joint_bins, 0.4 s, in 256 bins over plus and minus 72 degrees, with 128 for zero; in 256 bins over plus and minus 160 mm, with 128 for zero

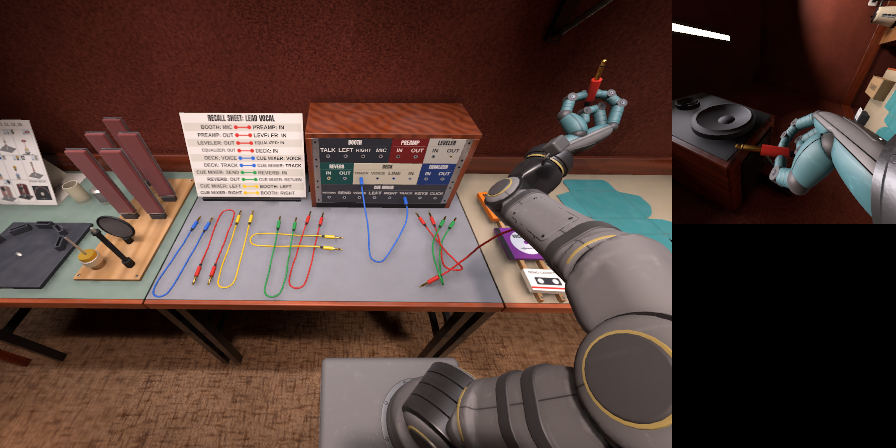R joints -44 -16 -63 124 21 -65 77, 457 -251 534, 80 -9 60, -11 -99 -1, 1, tips 13 28 90, 18 46 90, 5 38 52. Torso joints 561. Base. Head 0 49. Camera 17 158 711, 66 0 -75, 0 -100 0

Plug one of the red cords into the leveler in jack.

131 124 134 113 134 143 115 0 128 128 128 128 128 128 128 128 128 128 128 128 128 128 128
